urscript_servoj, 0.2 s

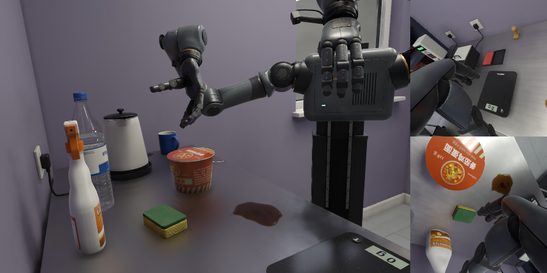R joints 17 68 23 96 -110 96 50, 548 -472 266, 79 -42 -45, -12 61 -78, 96, tips 17 -13 122, 29 106 123, 6 107 125, -18 107 121. L joints 105 32 -67 70 -108 87 -120, 600 -93 300, 0 0 -100, -100 0 0, 96, tips 17 13 122, 29 -106 123, 6 -107 125, -18 -107 121. Torso joints 677. Camera 1204 -144 339, -92 -33 -22, -33 94 -7
servoj([0.3046, 1.1954, 0.3981, 1.6825, -1.9229, 1.6837, 0.8766]) # right
rq_move(0) # right
set_thumb([0.017, -0.013, 0.122]) # right
set_index([0.029, 0.106, 0.123]) # right
set_middle([0.006, 0.107, 0.125]) # right
set_ring([-0.018, 0.107, 0.121]) # right
servoj([1.8352, 0.5544, -1.1670, 1.2172, -1.8861, 1.5135, -2.0986]) # left
rq_move(0) # left
set_thumb([0.017, 0.013, 0.122]) # left
set_index([0.029, -0.106, 0.123]) # left
set_middle([0.006, -0.107, 0.125]) # left
set_ring([-0.018, -0.107, 0.121]) # left
set_torso([0.677])

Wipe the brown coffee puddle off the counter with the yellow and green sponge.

servoj([0.3583, 1.2106, 0.2914, 1.6545, -1.9383, 1.6320, 0.5402]) # right
